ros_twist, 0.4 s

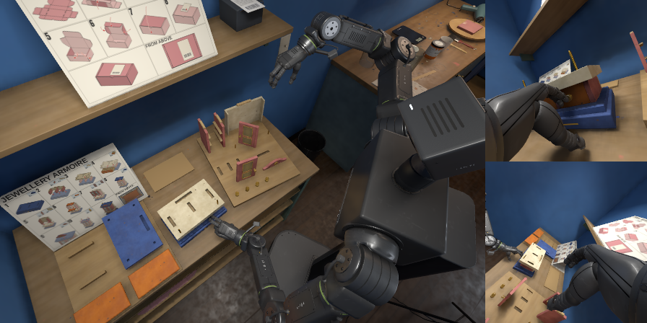R 439 -256 534, 12 18 -98, 55 81 21, 66, tips 12 0 105, 20 79 105, 6 79 105, -8 34 56, -18 33 50. L 491 126 45, 66 -27 -70, -75 -23 -61, 66, tips 13 0 105, 20 -78 105, 5 -78 105, -8 -34 55, -18 -33 50. Base. Camera 287 390 1069, 21 -49 -85, -89 -45 4

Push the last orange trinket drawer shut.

right_twist: {linear: {x: 0.002, y: -0.001, z: -0.002}, angular: {x: 0.00, y: 0.00, z: -0.01}}
right_gripper: {position: 0.065}
right_thumb: {thumb_x: 0.000, thumb_y: 0.000, thumb_z: 0.000}
right_index: {index_x: 0.000, index_y: -0.004, index_z: 0.000}
right_middle: {middle_x: 0.000, middle_y: -0.002, middle_z: 0.000}
right_ring: {ring_x: 0.000, ring_y: 0.000, ring_z: 0.000}
right_little: {little_x: 0.000, little_y: 0.000, little_z: 0.000}
left_twist: {linear: {x: -0.004, y: 0.001, z: 0.002}, angular: {x: 0.00, y: 0.00, z: 0.00}}
left_gripper: {position: 0.066}
left_thumb: {thumb_x: 0.000, thumb_y: 0.000, thumb_z: 0.000}
left_index: {index_x: 0.000, index_y: 0.000, index_z: 0.000}
left_middle: {middle_x: 0.000, middle_y: 0.000, middle_z: 0.000}
left_ring: {ring_x: 0.000, ring_y: 0.000, ring_z: 0.000}
left_little: {little_x: 0.000, little_y: 0.000, little_z: 0.000}
cmd_vel: {linear: {x: 0.000, y: 0.000}, angular: {z: 0.000}}
